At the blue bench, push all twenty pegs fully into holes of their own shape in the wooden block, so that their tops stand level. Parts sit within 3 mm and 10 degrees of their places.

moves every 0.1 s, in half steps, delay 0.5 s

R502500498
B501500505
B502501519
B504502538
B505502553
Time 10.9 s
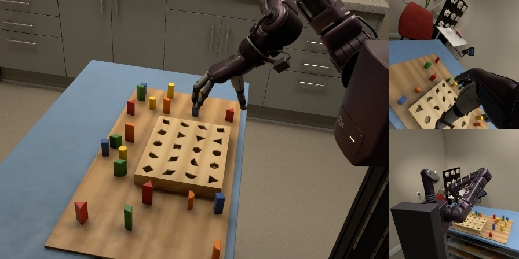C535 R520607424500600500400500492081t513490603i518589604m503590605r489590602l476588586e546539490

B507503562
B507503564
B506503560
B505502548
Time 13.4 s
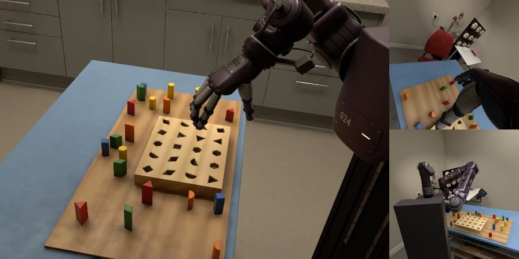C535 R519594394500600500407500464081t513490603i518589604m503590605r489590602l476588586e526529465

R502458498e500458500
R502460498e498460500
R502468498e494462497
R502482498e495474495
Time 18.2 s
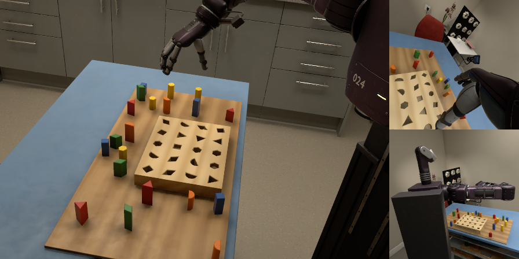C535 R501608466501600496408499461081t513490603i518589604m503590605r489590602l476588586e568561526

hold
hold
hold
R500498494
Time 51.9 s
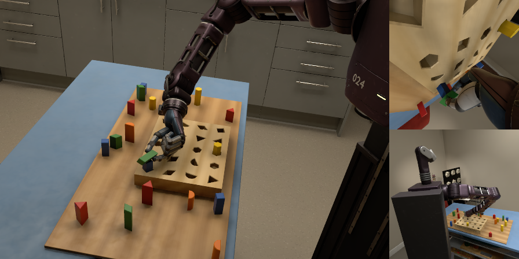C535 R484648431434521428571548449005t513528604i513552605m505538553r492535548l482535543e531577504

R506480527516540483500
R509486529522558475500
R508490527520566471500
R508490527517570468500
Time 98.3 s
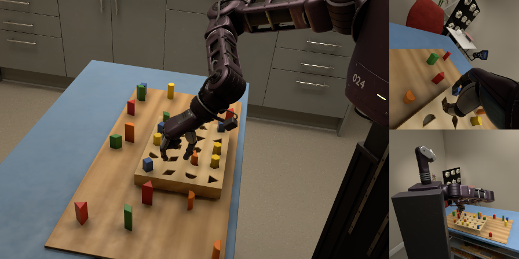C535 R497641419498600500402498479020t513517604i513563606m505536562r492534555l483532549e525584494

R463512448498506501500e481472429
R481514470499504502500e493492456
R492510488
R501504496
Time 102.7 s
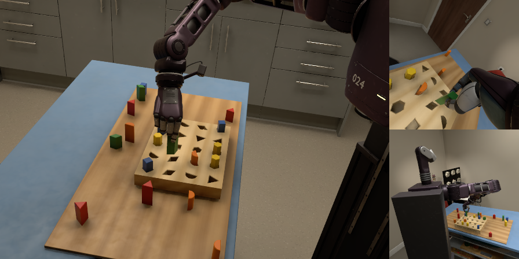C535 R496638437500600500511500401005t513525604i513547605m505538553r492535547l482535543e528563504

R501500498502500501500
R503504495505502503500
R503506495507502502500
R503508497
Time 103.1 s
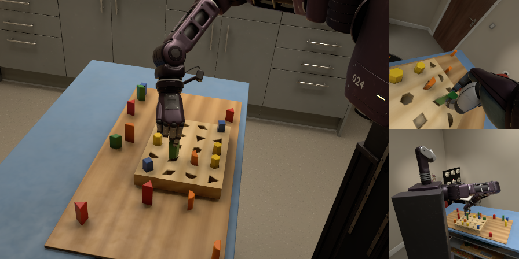C535 R497643438500600500515500401005t513525604i513547605m505538553r492535547l482535543e528565504

R502510499
R502512499
R501512498
R501512498
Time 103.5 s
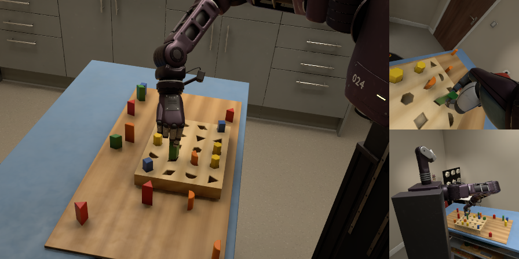C535 R497643438499600502515502401004t513526604i513547605m505538553r492535547l482535543e528565504

R502510499
R502510499
R502510499
R501512498
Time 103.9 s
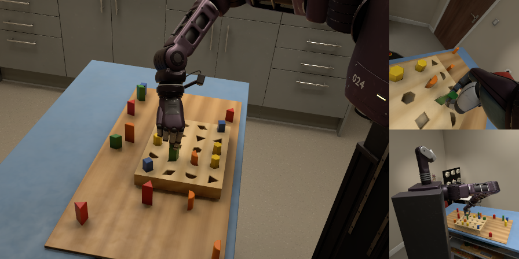C535 R497646438499600503515503401004t513526604i513547605m505538553r492535547l482535543e527566503

R501510498
R501510498
R502510499
R502512499
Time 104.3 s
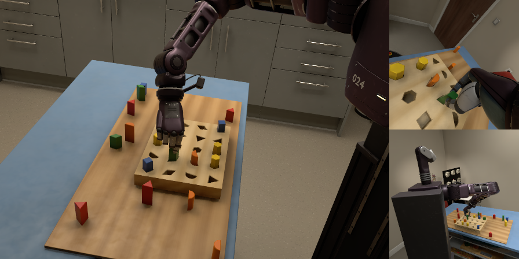C535 R497648438499600503514503401004t513526604i514547605m505538553r492535547l482535543e526567502

R501510498
hold
hold
R502498499t500510498i502491497r500501500
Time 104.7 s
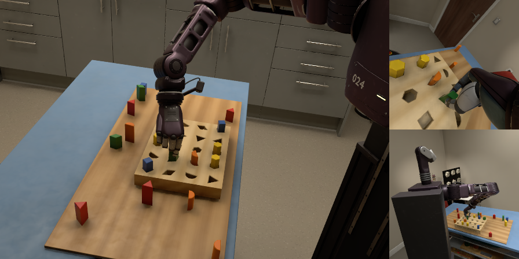C535 R497651438499600503515503401004t513526604i514547605m505538553r492535547l482535543e526568501

R502498499t500504499i501496499
R502496499t500500499i499500500r500499500
R502494499t500498500i499502500r500499500
R501498498t500496500i499503499
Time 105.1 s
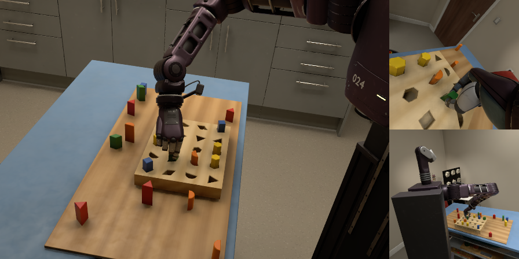C535 R497652438499600503515503401004t513526604i514547605m505538553r492535547l482535543e526569501

Rt500491500i499512499m500500502r500500502l500499501
Rt500491500i500513499m500499506r500499505l500498504
R502494499t500496500i500508500m500499504r500499504l500499503
R503478495500494500500t500501500m500499506l500499502
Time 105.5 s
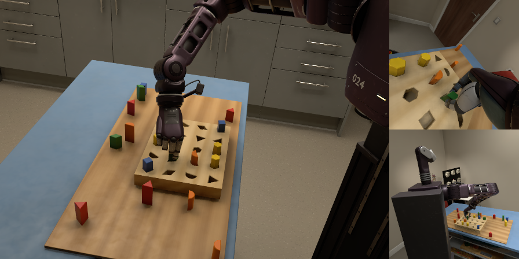C535 R497652438499600503515503401006t513525604i514549606m505538553r492536547l482535543e526569501

R507462489500484500500m500500505r500500502l501499504
R513460473500462500500e485482486
R518468457500440500500r500500502
R521478444499428498500r500500502
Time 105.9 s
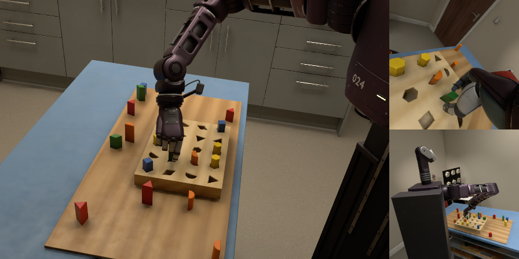C535 R497652438499600503515503401021t513516604i513561605m505537557r492534550l482534545e526569501

R523486439499426498500
R523494439499426498500r500500502e455508422
R525498438499424498500e456508411
R525502438499424498500e465510410
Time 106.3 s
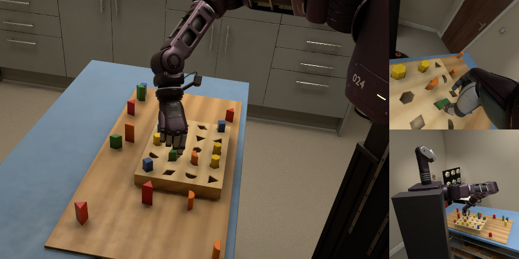C535 R499645435498600503533503406019t513517604i513561605m505536562r492534553l482532549e525567500

R524508441499428498500e469512405
R522516443499430498500e473502395
R520524450502436499500e478494394
R515530468502458499500e489502424
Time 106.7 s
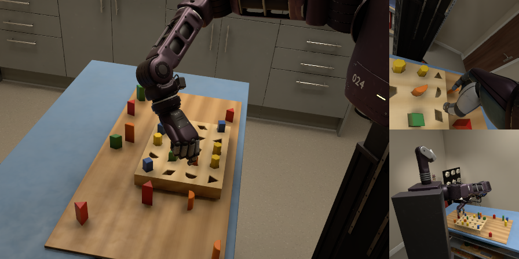C535 R503643422498600501577502436019t513517604i513561605m505537562r492534555l482532550e516568486

R508530485500482500500e500514465
R503520497e500512487
Re501504498
R504500499
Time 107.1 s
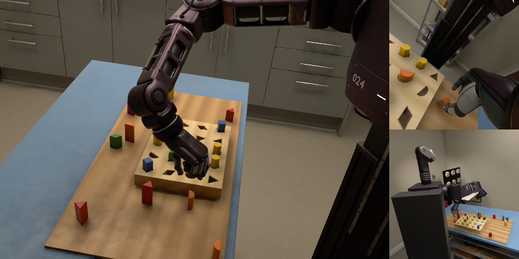C535 R508645410500600499599500483019t513517604i513561605m505537562r492534556l482532550e509570466

hold
R504504499t500504500i500496500
R502522499
R504540499i500496500
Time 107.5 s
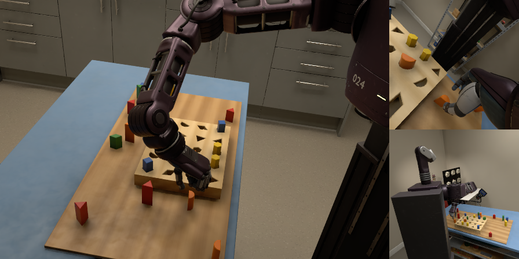C535 R509651407500600500600500497019t513517604i513561605m505537562r492534556l482532550e508571455

R504536499t500503500i500496500
R501520498t500503500i500496500
Ri500496500
R504500499t499503500i500496500
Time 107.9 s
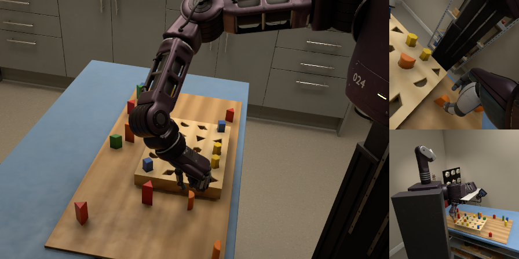C535 R509651407500600500600500497016t513519604i513560605m505537562r492534556l482532550e508571455

Rt499503500i500496500
Rt499503500i500495500
Rt500503500i500495500
Rt500504500i500495500
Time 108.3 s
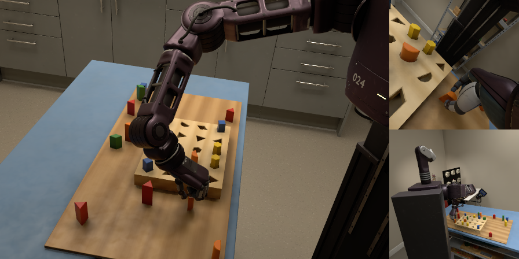C535 R509658407500600500600500497010t513523604i513555605m505537562r492534556l482532550e509576453

Rt501503500i501497499
R502496499t501507498i501493497m500500498r500500498l500501499
R502480499500504500500t501512496i502489495m500500497l500500498
R502460499500512500500r500500497
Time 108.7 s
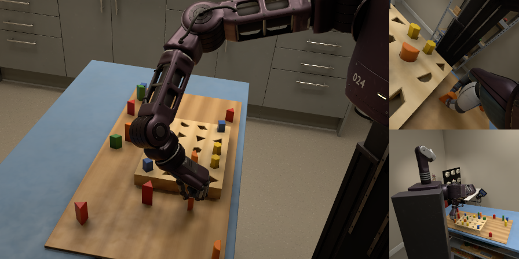C535 R509658407500600500600500497005t512526604i513550606m505537562r492534556l482532550e509576453

R501440504501532502500t501512496i502488496m500500497l501500498e495458545
R500426515500550500500r500500498l501501498e498444570
R499432538500562500500m500500497r500500498
R497446559500568500500r500500498l500500498
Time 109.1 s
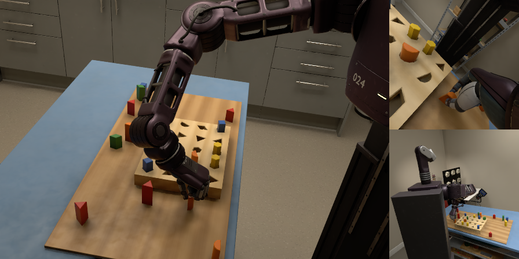C535 R509657407500600500600500496003t513527605i513549605m505537561r492534555l482533549e509576454

R495466575499570498500
R495482581499570498500m500500498r499500498l500500498e549478615
R494492583499570498500
R494496583500570500500m500500498r500501498
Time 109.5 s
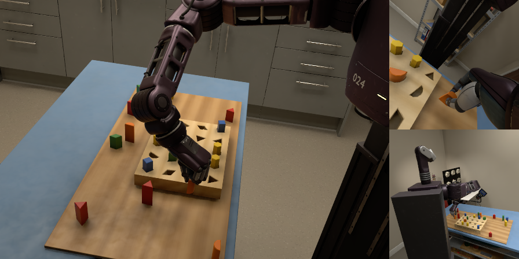C535 R509644409499600500596501470003t513528604i513548605m505537558r492534552l483533546e508568463

R494500585502570499500
R494500583502570499500m500501498l500501499
R492500584500570500500
R493500586500570500500r499501499
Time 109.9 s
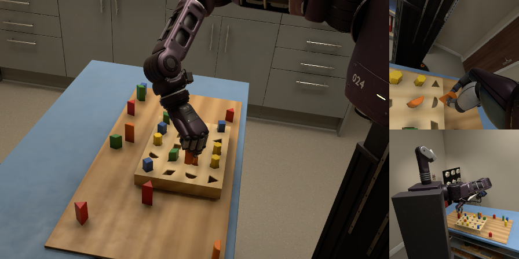C535 R507638425500600500569500428003t513528604i513548605m505537555r492534550l482533544e515561487

R493502586500570500500
R494502583500570500500
R494506583500570500500
R493510580502568499500
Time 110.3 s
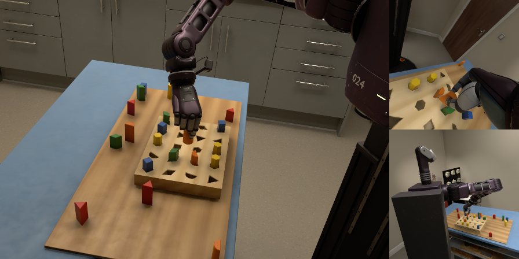C535 R505638443500600500524500403003t513528604i513548605m505538553r492535548l482534543e530560507

R493522573502558499500
R495532558500544500500
R496538537500528500500
R498532513502512501500
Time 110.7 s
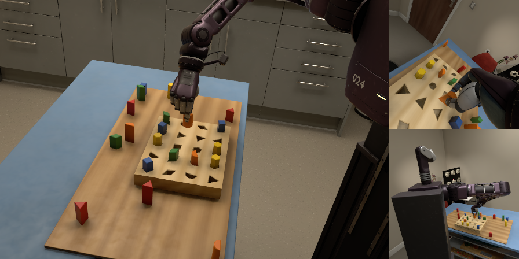C535 R504638461500600500474500404003t513528604i513548605m505538553r491535548l482534543e549561520

R500520500
R501506496
R501500496500500500500
R501498498
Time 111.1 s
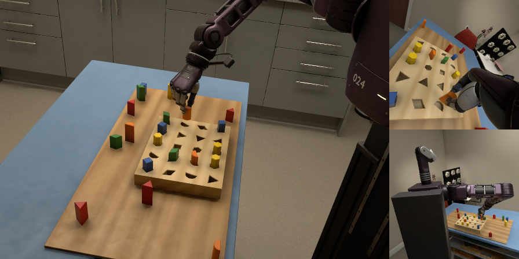C535 R503643476501600499439500421003t513528604i513548605m505538553r491535548l482534543e560561524

hold
hold
hold
hold
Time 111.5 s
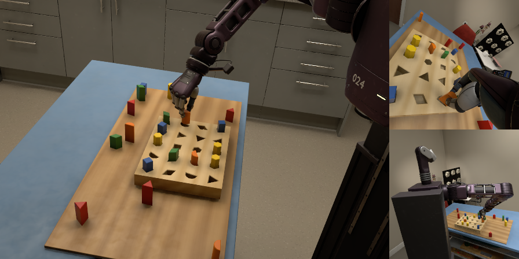C535 R502647477500600500437500422003t513528604i513548605m505538553r491535548l482534543e558561524

R500498494
hold
hold
R499500496
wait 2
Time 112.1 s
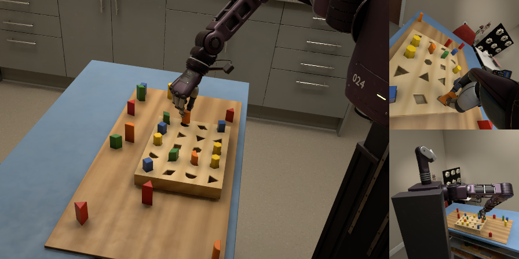C535 R502647477500600500437500422003t513528604i513548605m505538553r491535548l482534543e558561524

R503500497500498500500
R503504495499494502500
R501506496499492504500
R499508498
